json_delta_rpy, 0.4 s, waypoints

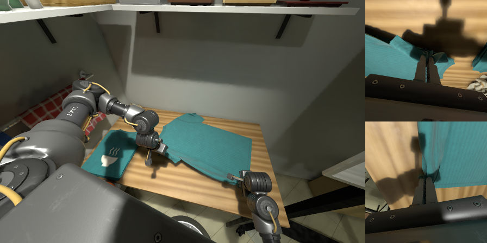R 441 -175 70, 26 0 -97, 93 29 25, 3. L 408 285 160, 29 0 -96, 1 100 0, 4. Base. Head 23 46. Camera 125 31 775, 64 27 -72, 39 -92 0

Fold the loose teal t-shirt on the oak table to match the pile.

{"right": {"position": {"x": -10.1, "y": -0.1, "z": -4.0}, "rotation": {"roll": -2.1, "pitch": 0.2, "yaw": 7.7}, "grip": 0.00}, "left": {"position": {"x": -22.3, "y": -3.3, "z": -10.1}, "rotation": {"roll": -0.2, "pitch": 0.7, "yaw": -0.5}, "grip": 0.05}, "head": {"pan": -0.1, "tilt": 0.0}}
